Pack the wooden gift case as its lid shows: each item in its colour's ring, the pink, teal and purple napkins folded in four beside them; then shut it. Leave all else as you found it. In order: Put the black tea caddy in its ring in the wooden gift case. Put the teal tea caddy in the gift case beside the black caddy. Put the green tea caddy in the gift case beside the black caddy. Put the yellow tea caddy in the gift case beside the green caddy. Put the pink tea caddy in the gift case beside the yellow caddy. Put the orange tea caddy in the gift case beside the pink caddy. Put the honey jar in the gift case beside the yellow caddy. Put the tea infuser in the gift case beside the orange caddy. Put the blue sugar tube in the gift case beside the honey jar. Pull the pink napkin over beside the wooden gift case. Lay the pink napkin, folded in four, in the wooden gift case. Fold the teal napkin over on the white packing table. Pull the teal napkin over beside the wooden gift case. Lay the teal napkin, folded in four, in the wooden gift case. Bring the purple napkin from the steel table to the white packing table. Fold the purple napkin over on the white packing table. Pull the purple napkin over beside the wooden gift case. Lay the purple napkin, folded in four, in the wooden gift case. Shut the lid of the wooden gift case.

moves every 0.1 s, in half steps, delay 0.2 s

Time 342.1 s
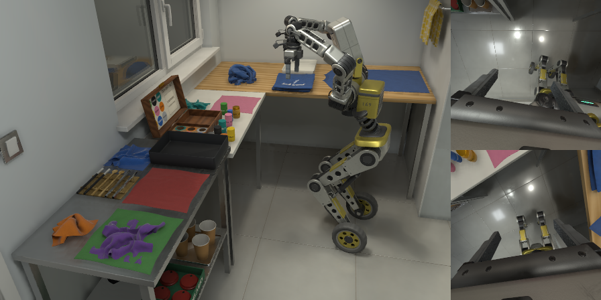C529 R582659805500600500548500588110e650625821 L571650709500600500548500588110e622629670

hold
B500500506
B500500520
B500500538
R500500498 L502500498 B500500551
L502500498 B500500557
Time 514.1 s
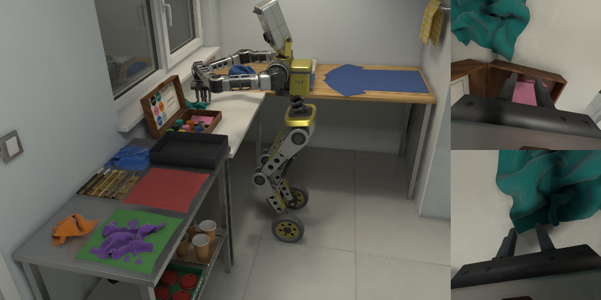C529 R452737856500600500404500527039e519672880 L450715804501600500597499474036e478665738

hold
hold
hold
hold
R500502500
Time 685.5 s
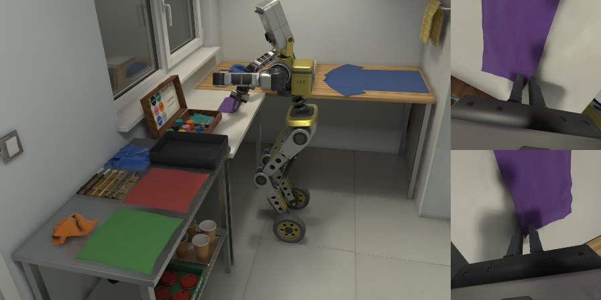C529 R515737871467594509409466525025e586669912 L500737813467594509591534476026e482664750

R515494495499500496500 L515494495500500498500
R515494495499500494500 L517494494497500495500
R514492497498500492500 L515492495496500493500
R512488497498500490500 L512488497498500490500
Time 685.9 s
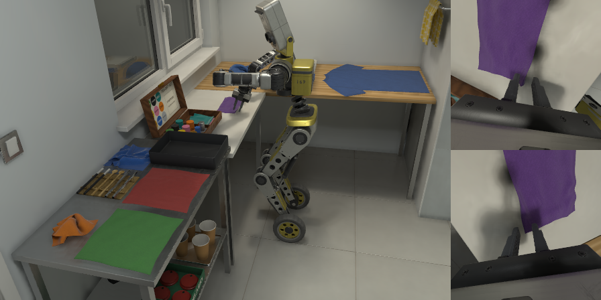C529 R519736870469595509409468525025e588668912 L503736812469595508591532475026e482664750

R506480499495500487500 L506480499497500486500
R500472498495500487503 L500472500497500486503
R496462501497500486500 L496462501497500486500
R496458501497500486500 L496458501495500487500
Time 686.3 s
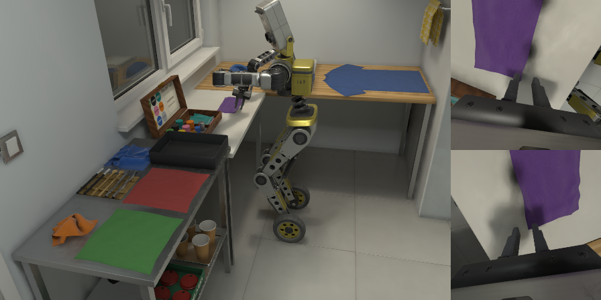C529 R520731869478597506406477525028e587667913 L505731812477597506594523475029e481662748

R496464501497500488500 L496464501495500489500e498478490
R496474501498500492500 L497474503498500492500
R498486500499500496500 L498486502499500496500
L500496500
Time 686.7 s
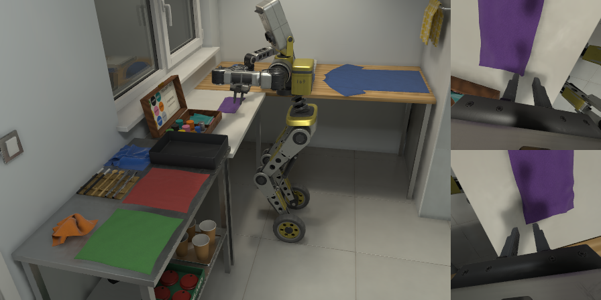C529 R519723870486599504404485526028e583665913 L504724812486599504595515474029e481658746

hold
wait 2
R498500498500502498500 L497498495500502500500
R495500495500504498503 L491494488500504498497
R488500490500508498500 L485490479501506496500
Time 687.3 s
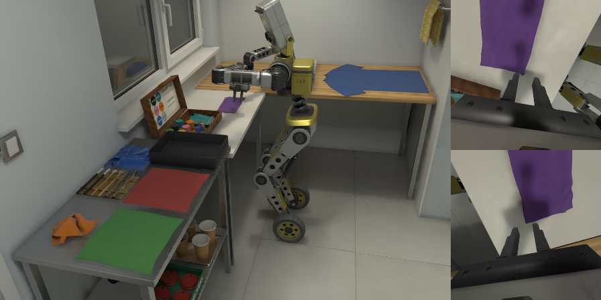C529 R519723870487599504404486526028e582665913 L504723812486599503596514474029e481658745

R482500485500512498500 L481486469501508494500
R480500482500516498500 L473484461501510494500
R475502481497520497500 L468482456499512494496
R470502476497524497500 L467478454498512492500
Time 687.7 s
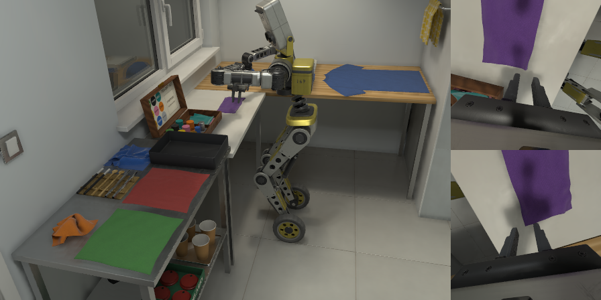C529 R516723867489599505406488533031e575667912 L500720807490599505594511469026e480657735

R467502472499526496500 L465478450500514492500
R465500471499528496500e440500488 L462480449500516492500
R463500469497530497500e442500486 L461480451500516492496e509492439
R462500467497530495500 L462480457498514492500e509492449
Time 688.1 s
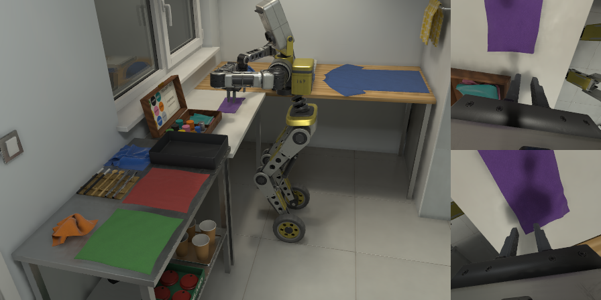C529 R510723861493600505414491550031e563668910 L492716796496600506591506459022e480657720

R459502464495532495500 L465484463499514494500e509496457
R457502462495534497500 L468492468501514496500
R459502464498534498500 L470494476501512496497
R459502464498534498500 L472496484502512498500
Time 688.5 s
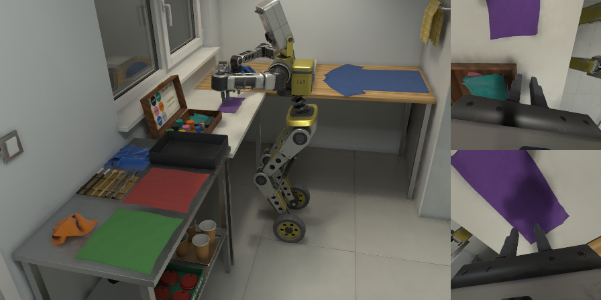C529 R501724854497600503429496570031e550669905 L484712787502600506586501449018e483656710

R459504462496534499500 L473500488502510498500
R461502461496534499500 L472502492502510498500
R461502463498532498503 L470502492502512500496
R464502465498532500500 L470502492502512500500
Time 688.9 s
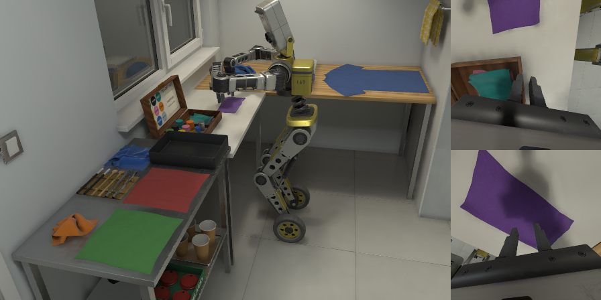C529 R492724845500600501450499586031e539671898 L478711783505600507581500442015e484657707

R466504466498530500500 L468502493502512498500
R468506464500530500500 L468502495503512497500
R467510462500532500500 L467504497503512497500
R464516459500534500500 L467504497502512500500
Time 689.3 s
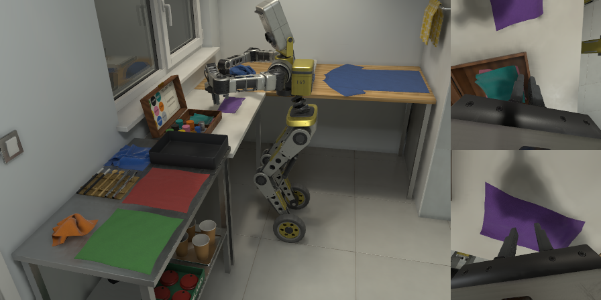C529 R484725838501600500472500596034e531673890 L471712781507599508575500434011e484658707

R464520459500536502500 L469502499502510500497
R466524458500534502500e471510459 L471502496503510497500
R471526461500532500500e473510459 L471504496503510497500
R477524470500526500500e481512467 L471504498502510498500
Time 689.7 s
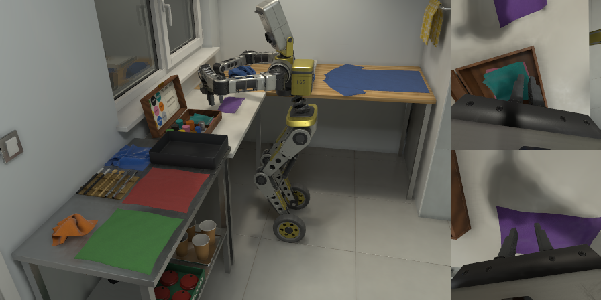C529 R476729828501600500499500600034e523675881 L464712781510599509569500428006e483659708

R483522477500522502500e487508476 L475504499502510498500
R486520485498516502500 L478502501502508500500
R492518490498512500500 L479502498502506500494
R495518495500510500500 L482502500500506500500
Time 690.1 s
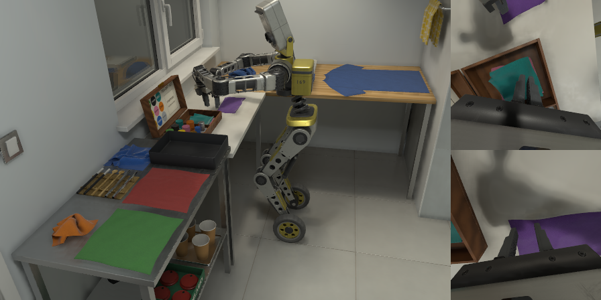C529 R472734822500600500518500598034e520677875 L458713780513599510563500423006e483660710

R497518495500508500500 L486502501500504500500
R497514497500506500500 L492502500500502500500
R498508498 L494500499500502500500
R500504500
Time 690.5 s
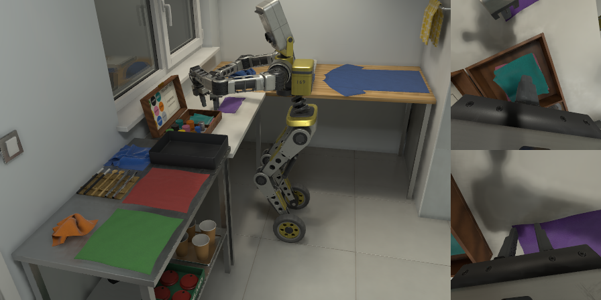C529 R470738821501600500525500597034e519679873 L454714780513599510561500420000e482661711

hold
hold
hold
R500502500
